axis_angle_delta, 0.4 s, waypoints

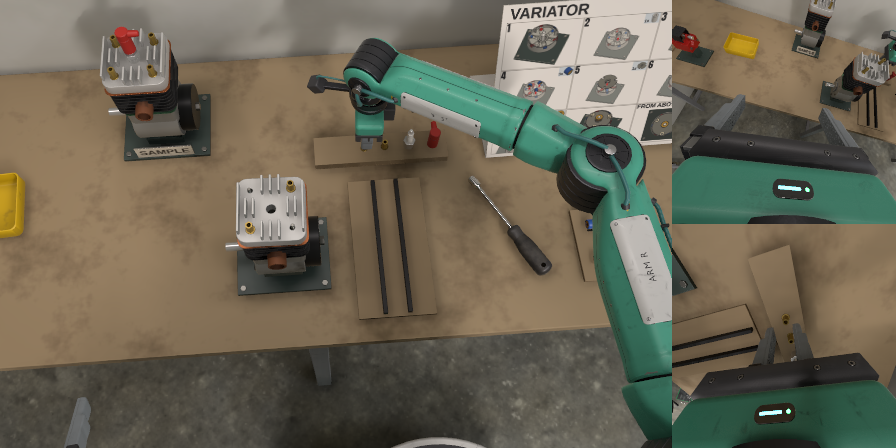R 767 -281 67, -1 1 -100, 83 -56 -1, 26. L 546 351 363, 72 -29 -64, -38 -93 -1, 110. Base. Camera 305 87 1113, 31 -20 -93, -55 -83 -1

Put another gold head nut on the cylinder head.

right position: 0.5 0.1 -3.0; rotation: 0.16 -0.99 -0.01 0.6
base: 0.0 0.0 0.0
